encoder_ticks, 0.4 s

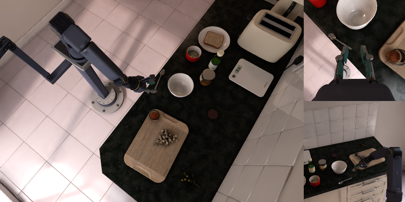R joints 22 29 17 110 52 33 83, 585 57 108, 37 50 -78, 73 -67 -9, 36. Camera 821 -250 1029, -20 25 -95, 81 58 -2
2296,2381,2240,3304,2642,2422,2994,36

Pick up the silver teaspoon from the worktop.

2329,2459,2272,3224,2589,2569,2873,36
